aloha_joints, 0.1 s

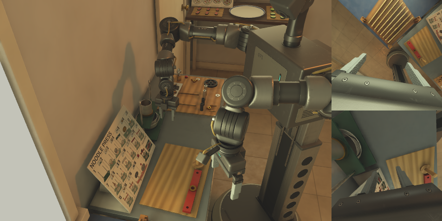R joints 94 38 -114 110 -69 -4 110, 476 -275 182, 0 0 -100, -78 63 0, 51. L joints -40 142 44 95 -77 36 135, 517 391 472, 0 0 -100, 0 -100 0, 110. Torso joints 837. Base. Camera 831 888 1168, -22 -76 -61, -95 31 -4
[-0.693, 2.470, 0.765, 1.658, -1.345, 0.629, 2.354, 1.00, 1.641, 0.667, -1.983, 1.922, -1.207, -0.077, 1.913, 0.47, 0.837, 0.000, 0.000, 0.000]

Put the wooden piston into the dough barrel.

[-0.693, 2.469, 0.765, 1.659, -1.344, 0.628, 2.355, 1.00, 1.585, 0.551, -1.961, 1.973, -1.213, -0.138, 2.078, 0.44, 0.838, 0.000, 0.000, 0.000]
